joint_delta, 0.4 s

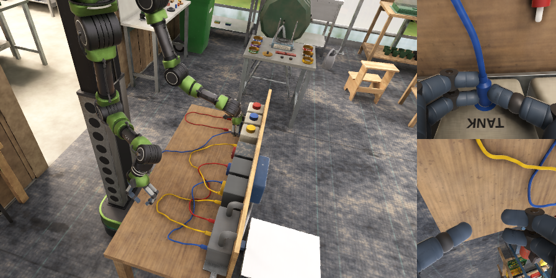R joints 36 -15 113 -28 -109 -36, 298 -454 940, 26 -28 -92, 96 3 27, 30, tips 0 -24 130, 12 23 131, -12 24 131. L joints -10 14 67 -42 -74 -75, 587 202 863, 21 -3 -98, 17 99 0, 6, tips 0 9 125, 12 -14 130, -12 -13 131. Torso joints 784. Base. Camera 650 -1029 1895, -14 73 -67, 96 26 8

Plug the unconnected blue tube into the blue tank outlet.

R579493487527501426500t500500500i500500500m500501500 L498488519501497501494t500487491i500515492m500516490 B500500500
